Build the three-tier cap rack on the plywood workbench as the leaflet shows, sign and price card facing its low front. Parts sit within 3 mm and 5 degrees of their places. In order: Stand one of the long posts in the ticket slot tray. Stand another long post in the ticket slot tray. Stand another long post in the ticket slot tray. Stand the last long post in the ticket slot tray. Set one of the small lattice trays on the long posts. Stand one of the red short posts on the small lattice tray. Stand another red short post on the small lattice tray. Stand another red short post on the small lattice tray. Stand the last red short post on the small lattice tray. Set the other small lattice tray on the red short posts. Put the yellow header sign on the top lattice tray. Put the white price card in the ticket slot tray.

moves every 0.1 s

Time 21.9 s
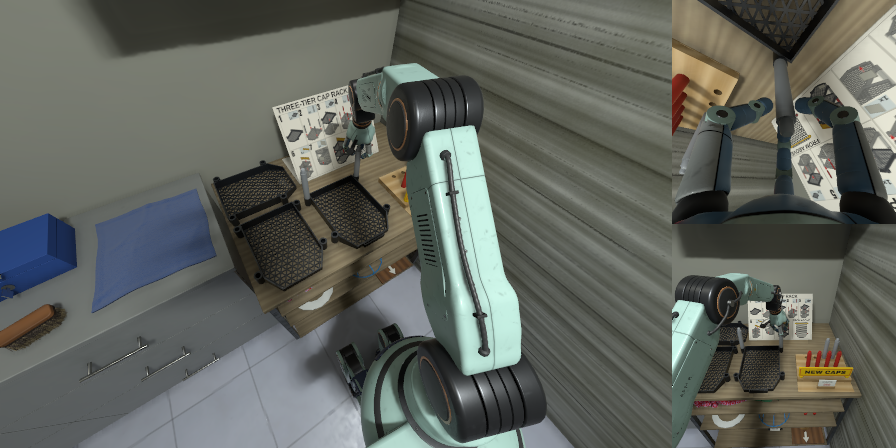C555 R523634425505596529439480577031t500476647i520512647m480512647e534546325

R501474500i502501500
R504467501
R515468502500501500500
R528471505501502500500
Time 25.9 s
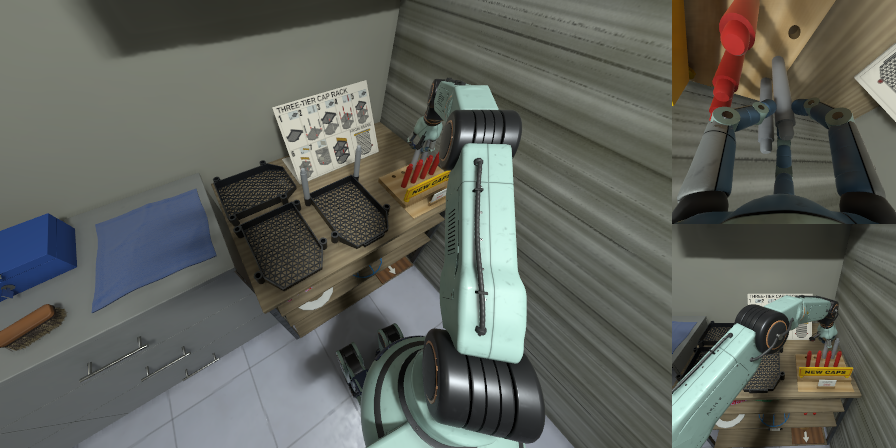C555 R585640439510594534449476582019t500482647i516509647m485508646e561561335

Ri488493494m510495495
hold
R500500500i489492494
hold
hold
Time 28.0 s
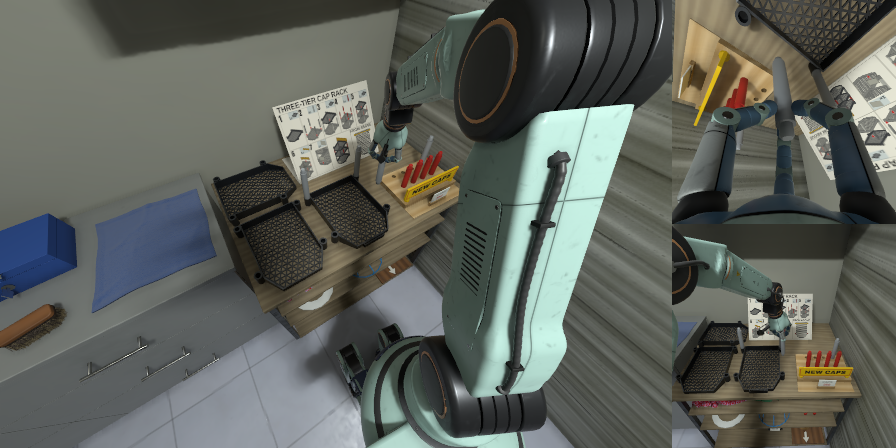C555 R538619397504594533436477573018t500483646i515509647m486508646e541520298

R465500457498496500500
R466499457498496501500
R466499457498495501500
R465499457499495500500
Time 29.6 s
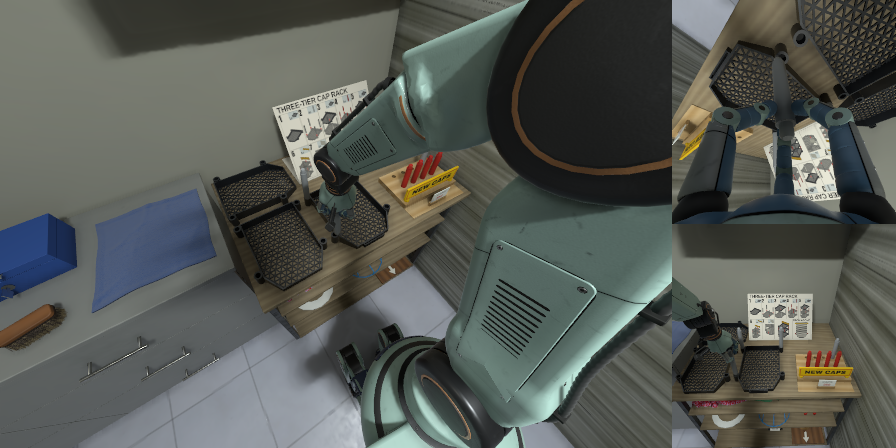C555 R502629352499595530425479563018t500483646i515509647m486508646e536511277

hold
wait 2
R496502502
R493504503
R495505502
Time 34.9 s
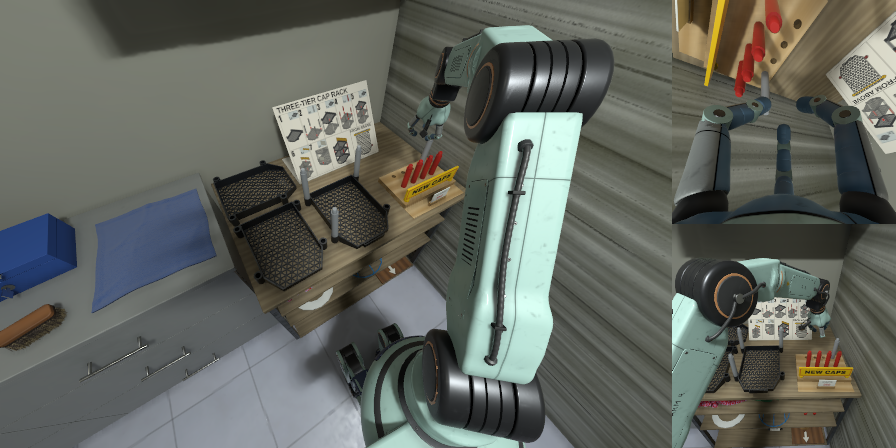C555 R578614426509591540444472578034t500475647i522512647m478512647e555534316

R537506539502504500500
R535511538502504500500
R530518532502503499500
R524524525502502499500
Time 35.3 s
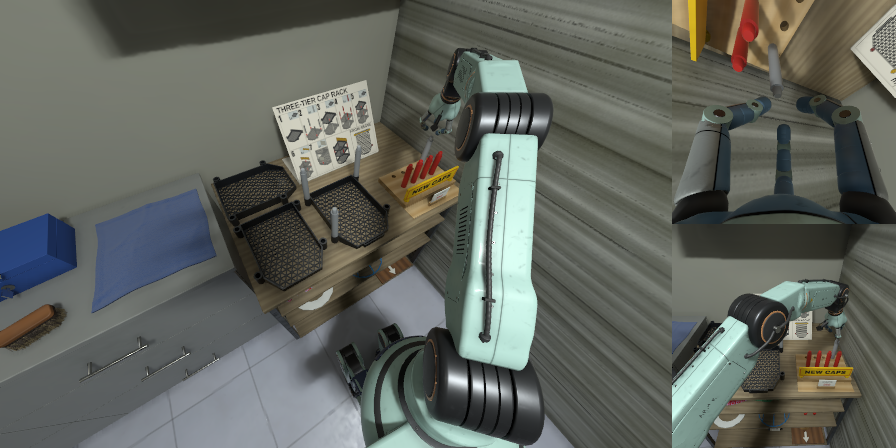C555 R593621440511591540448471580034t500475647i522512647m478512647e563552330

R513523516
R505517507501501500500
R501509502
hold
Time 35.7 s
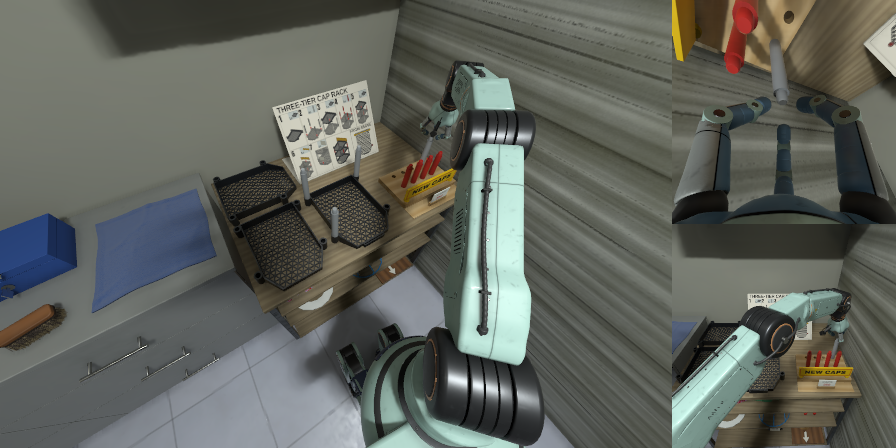C555 R595627443512591541449470580034t500475647i522512647m478512647e566561334

hold
hold
hold
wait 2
R501506502
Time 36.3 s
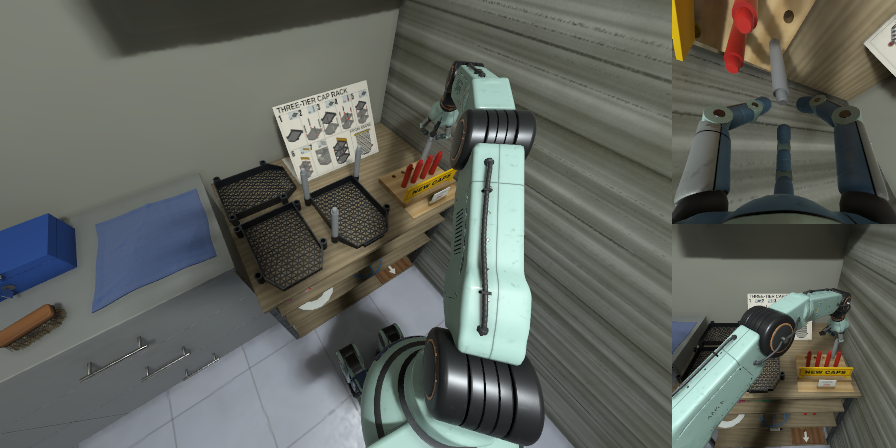C555 R595627443512590541448470580034t500475647i522512647m478512647e566561334

R501513503
R502522504
R501528503t500501500i498499500m501500500
R501525502t500505499i494497498m506497498
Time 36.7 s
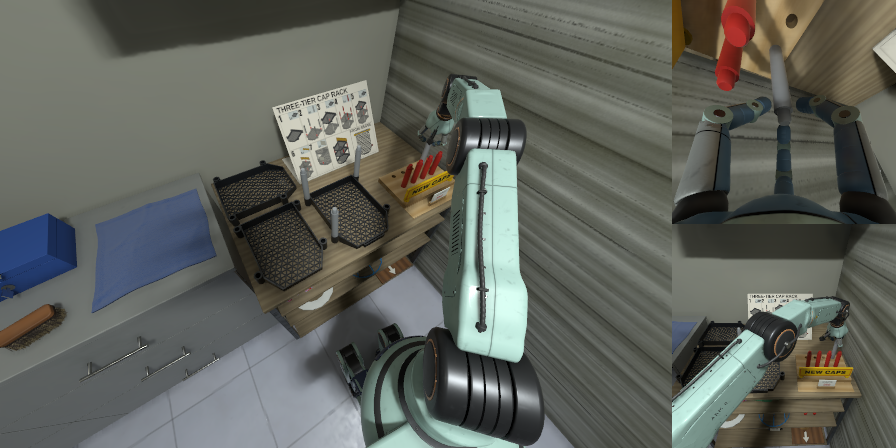C555 R596635445512590541448470580034t500475647i521512647m478512647e567566336

R500517500t500501500i499499500m501500500
R500508500
Rm499501501
Ri501501500
Rt500505500i495498500m504497500
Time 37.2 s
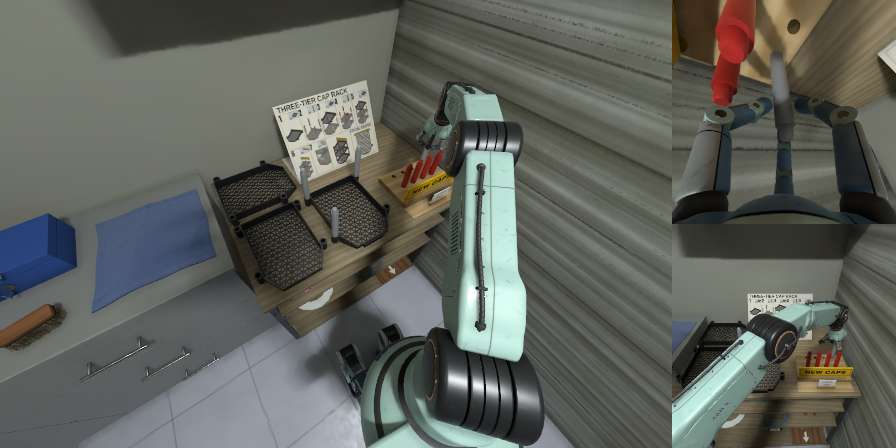C555 R596640445512590541448470580031t500476647i520511647m480512647e567567336

Rm505497500
Rt500505500i495497500m505497500
Rt500505500i495497500m505497500
Rt500502499i498498499m502499499
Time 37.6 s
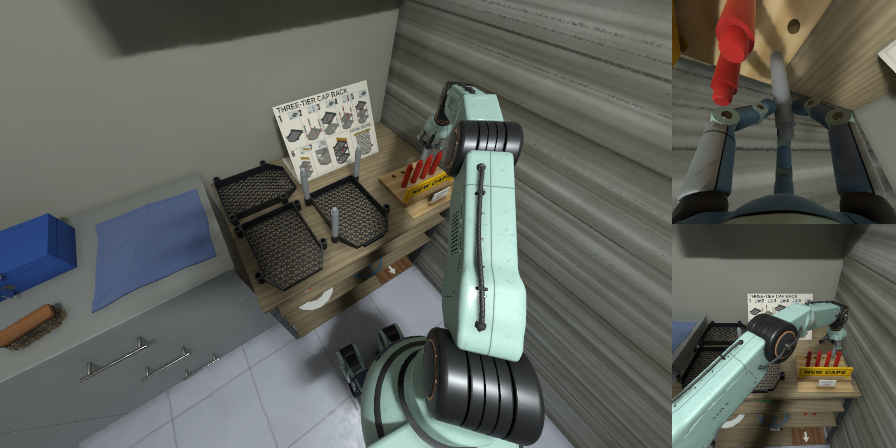C555 R596640445512590541448470580021t500481647i516510648m484509647e567567336

Rt500504498i494496497m506497497
Rt500507496i490493494m510494494
Rt500509496i488493494m511493494
Ri489493494m511494494
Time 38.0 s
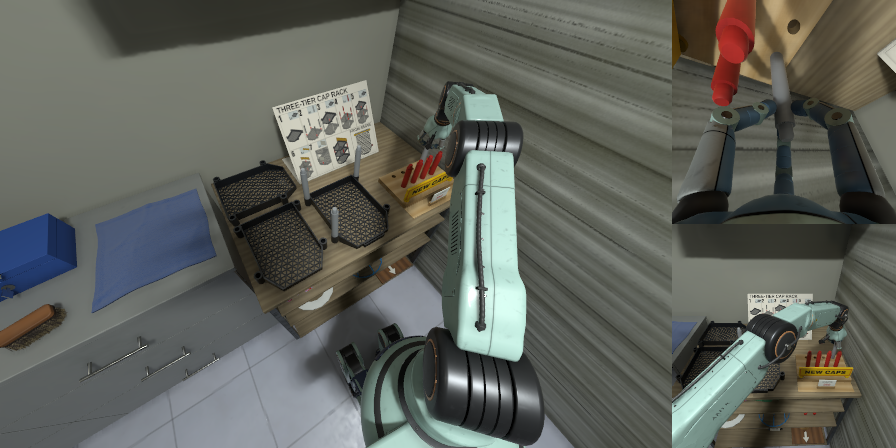C555 R596640445512590541448470580019t500482646i515509647m485508646e567567336

hold
hold
R500493500m510495495
R500485500
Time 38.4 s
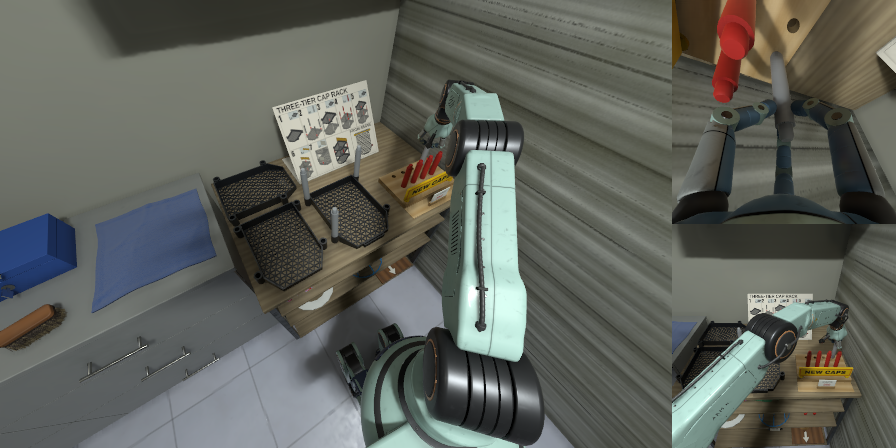C555 R596638445512590541448470580019t500482646i515509647m485508646e567567336

R498475499
R494468496
R483468487
R471471479
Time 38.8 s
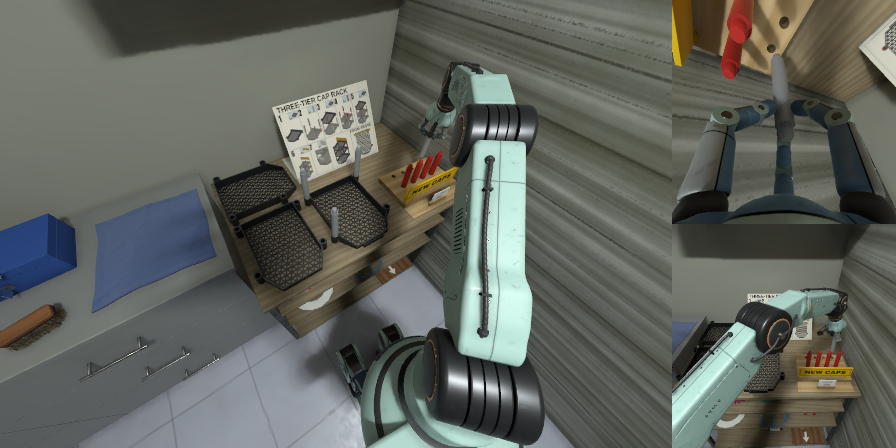C555 R591626441512590541448470580019t500482646i515509647m485508646e564558333

R462476473
R459482470500500500500
R458487469
R457489468499499500500
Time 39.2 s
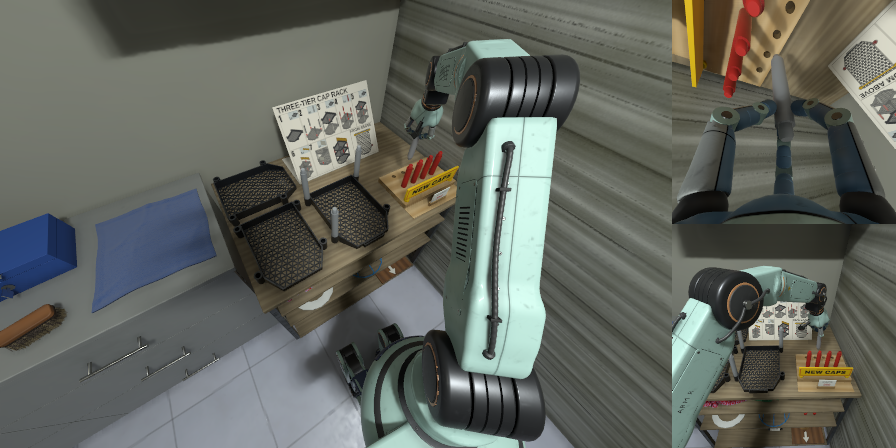C555 R575619430512590542448469580019t500482646i515509647m485508646e554538321

R460493467
R463496463498499501500
R468499458
R474501454497500501500
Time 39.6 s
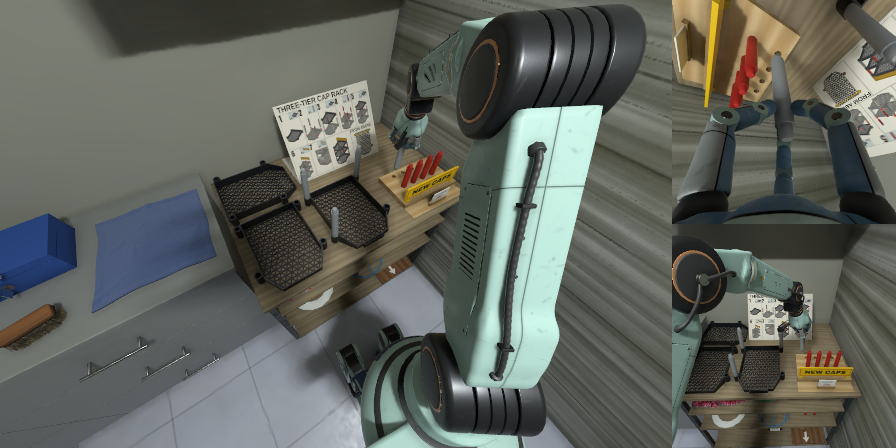C555 R557617412511590541447470580019t500482646i515509647m485508646e546526308

R479503452496500501500
R483506450
R486511452497499500500
R489516456497499500500
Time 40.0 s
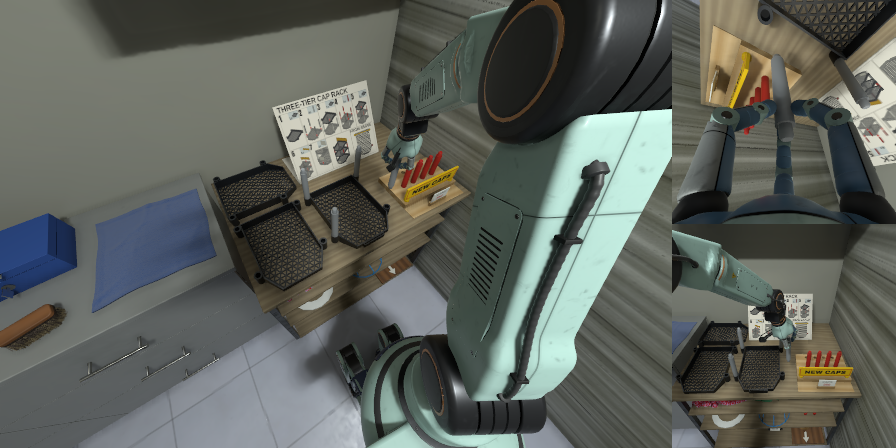C555 R551619393510592538447473580019t500482646i515509647m485508646e543517294

R493520469497500501500
R497520483
R499517493t500509496i489492494m509496496
R499512497
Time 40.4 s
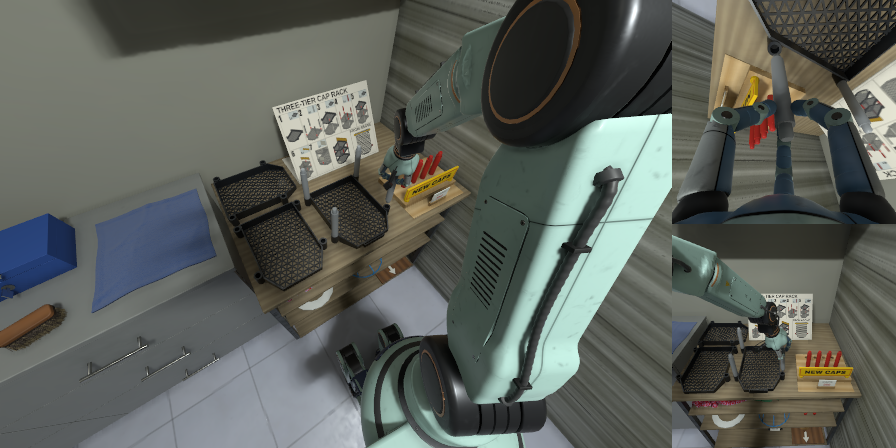C555 R549628384509593536447474581019t500482646i515509647m485508646e543516292

R499506499499499500500
R500502500
hold
hold
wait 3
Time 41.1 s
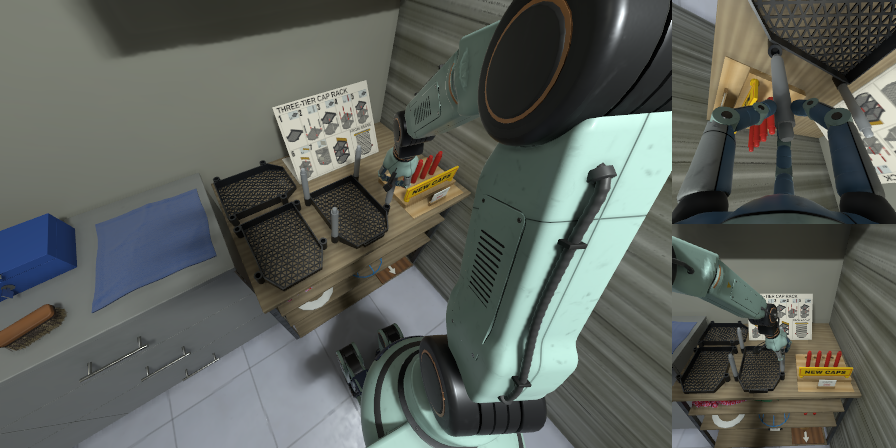C555 R549629384509593535446475581019t500482646i515509647m485508646e543516293

R500502498
R500504497
R500505498
R500505499
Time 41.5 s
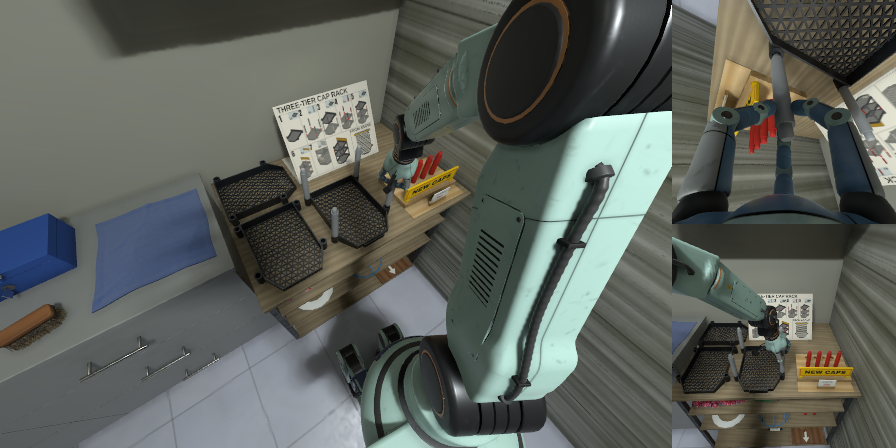C555 R549631383509593535446475581019t500482646i515509647m485508646e543517293

R500505500
R500506500
R501507500
R501508500
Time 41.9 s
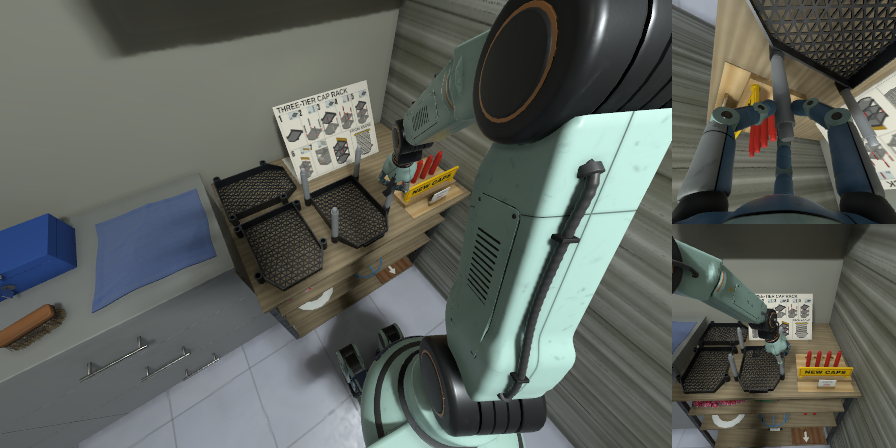C555 R549634383509593535446475581019t500482646i515509647m485508646e543517294

R501508500
R501507500
R501504500
hold
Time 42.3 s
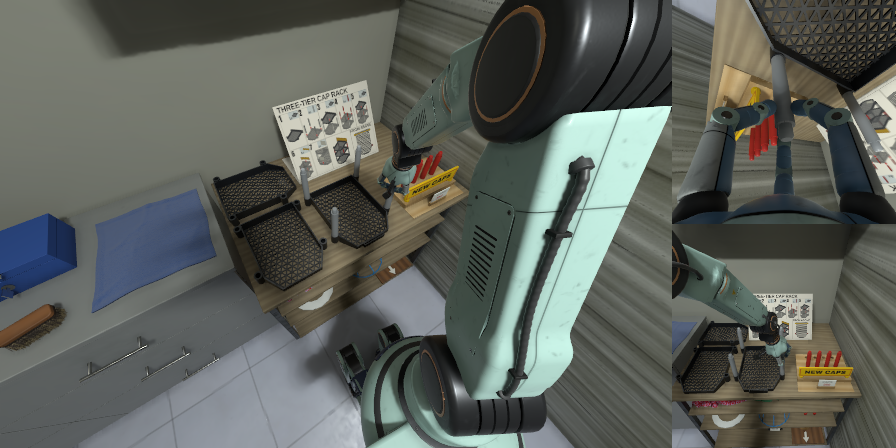C555 R549636383509593535446475581019t500482646i515509647m485508646e543518296

hold
Rt500507497i492493495m506497498
Rt500502499i497498498m502499499
Rt500499500i501501500m499500500
Rt500497500i503502500m497502500
Rt500497500
Ri502501500
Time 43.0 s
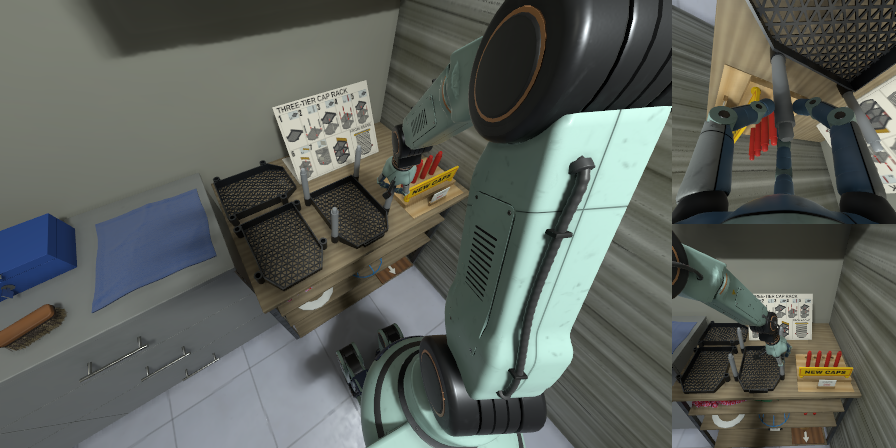C555 R549636383509593535446475581025t500478647i518511647m483510646e543518296

Ri502501500m498501500
hold
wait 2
R500493500t500497500i503501500m497502500
R500483500500501500500
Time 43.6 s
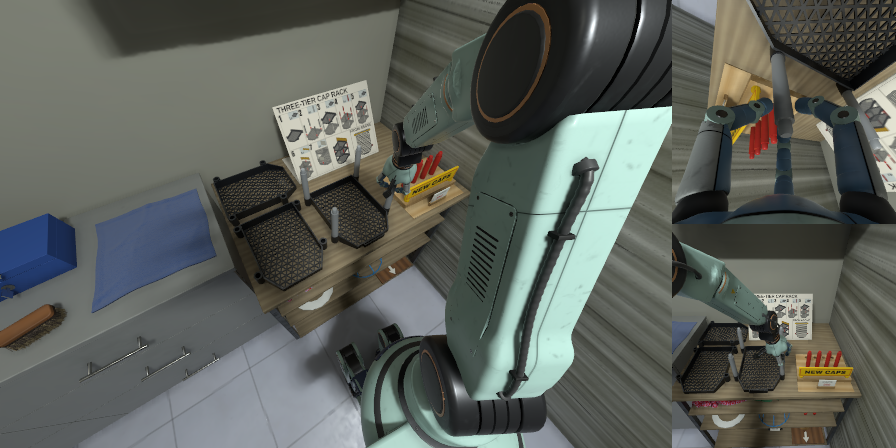C555 R549634383509593535447475581031t500476647i521512647m480512646e543518295

R499468499500506501500i502501500
R495456499499512502500
R484456498497520503500
R473463498496528505500
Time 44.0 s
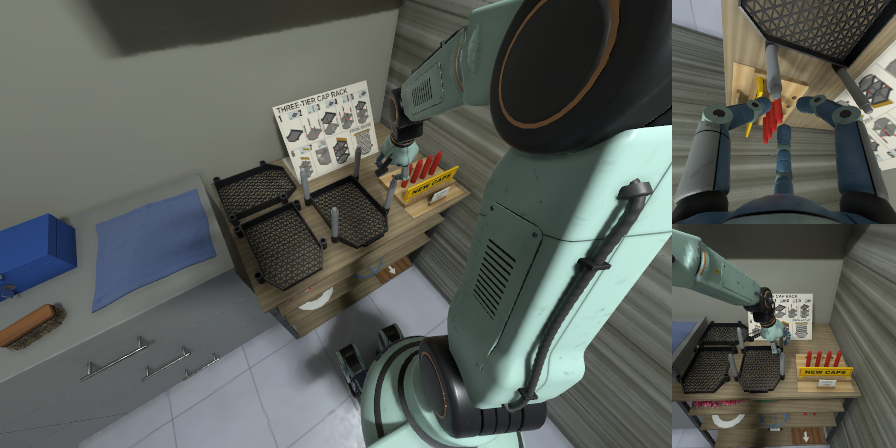C555 R546618382513594532463475589034t500475647i522512647m478513646e542514288

R465476496496532505500
R461486495496533506500
R461496494496533506500
R462502493496533506500
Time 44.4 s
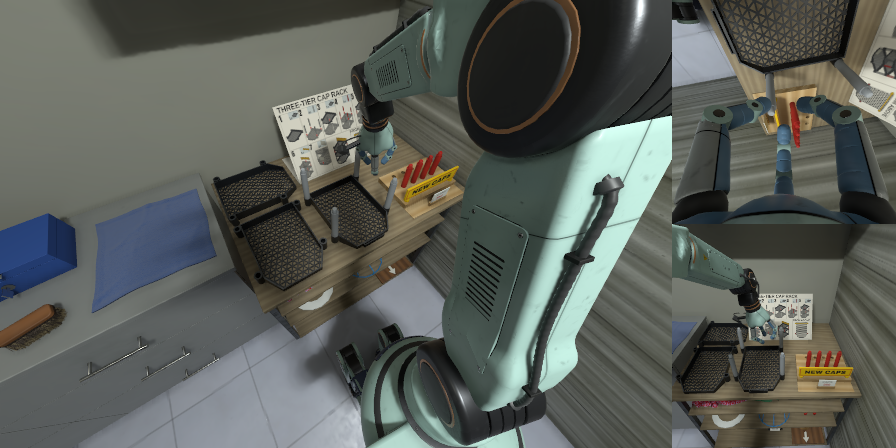C555 R528611379518597518517479596034t500475647i522512647m478513646e537515290

R463506492496533506500
R465509491496533506500
R466512490496533506500
R467514491496532505500
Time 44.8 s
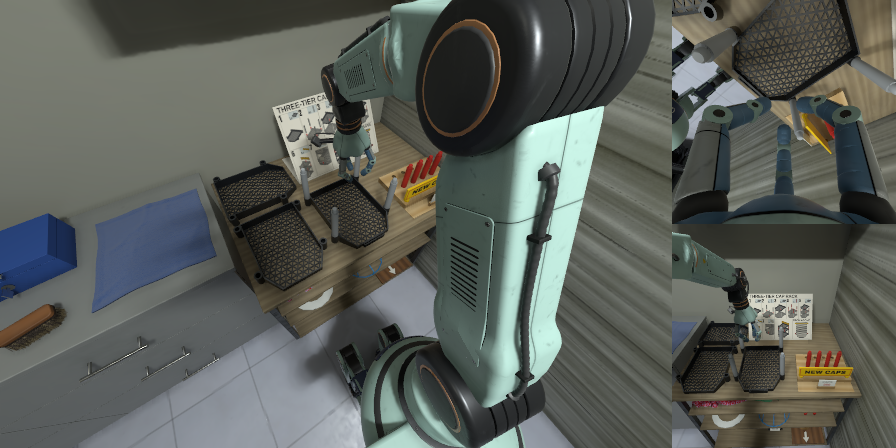C555 R513616375515599504562487577034t500475647i522512647m478513646e532520296

R468516491496533505500
R470517490496533506500
R469519489497533506500
R469520490497533506500
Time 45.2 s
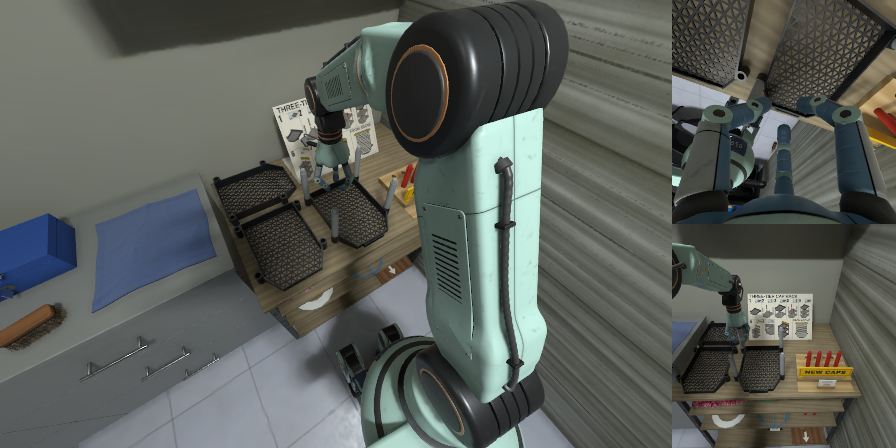C555 R499624370507600494592496539034t500475647i522512647m478513646e527524301

R470523490496533506500
R470525490496533506500
R471529490497533506500
R472533491497532506500
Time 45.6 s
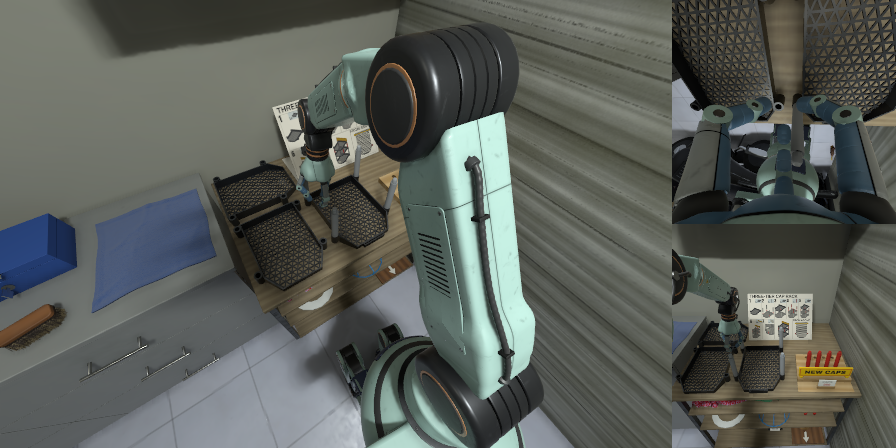C555 R486635366494599488599505490034t500475647i522512647m478513646e523528305

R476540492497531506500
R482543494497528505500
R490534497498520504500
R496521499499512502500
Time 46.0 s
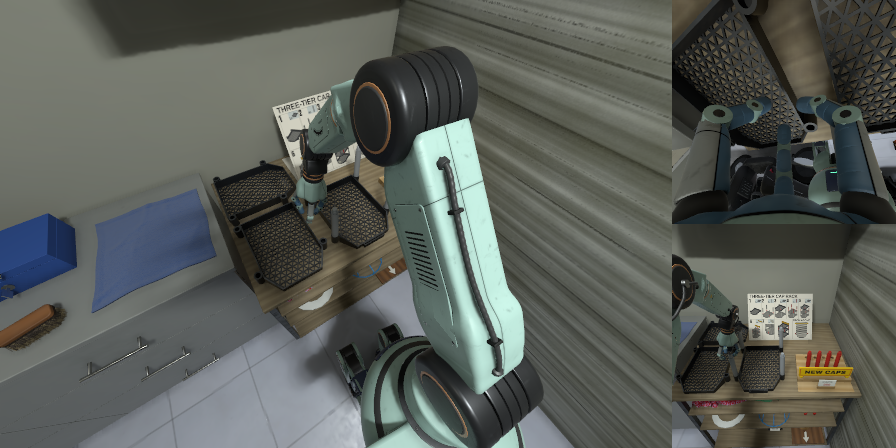C555 R479650364484598489590510458034t500475647i522512647m478513646e520534310

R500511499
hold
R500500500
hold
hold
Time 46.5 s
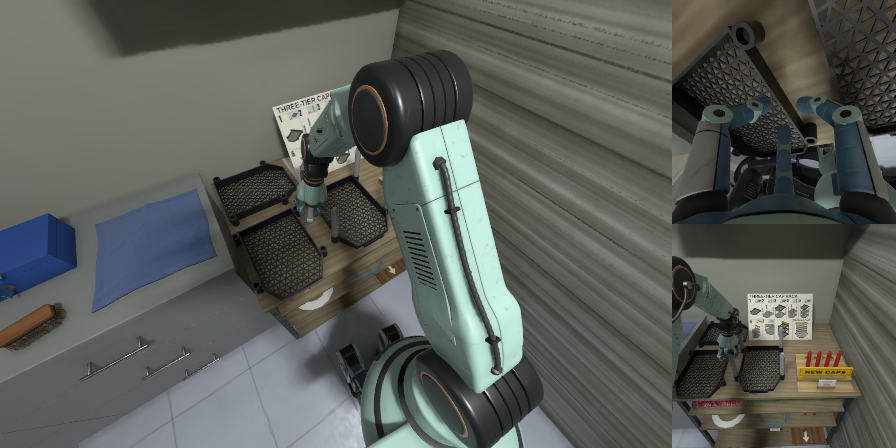C555 R478653364483598489588510454034t500475647i522512647m478513646e519535311

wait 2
R500499496499500500500
R499497491
R498496484499500500500
R498497481
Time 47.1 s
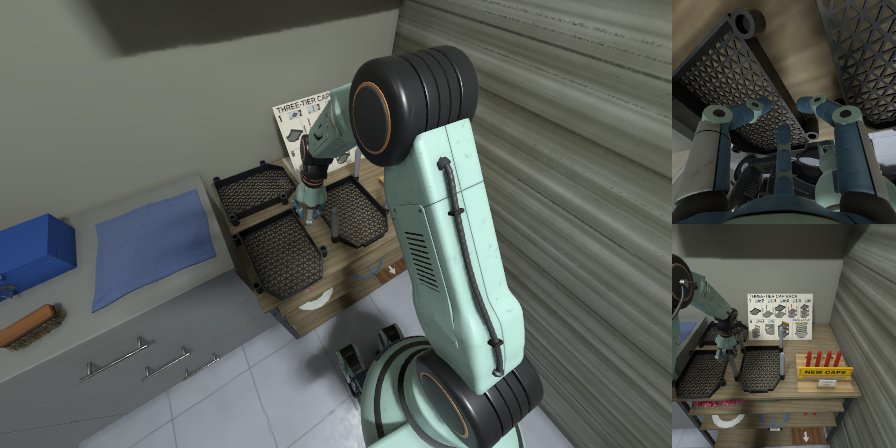C555 R478652361483598488588510453034t500475647i522512647m478513646e520533309

R498501485500500500500
R499505491501500501500
hold
hold
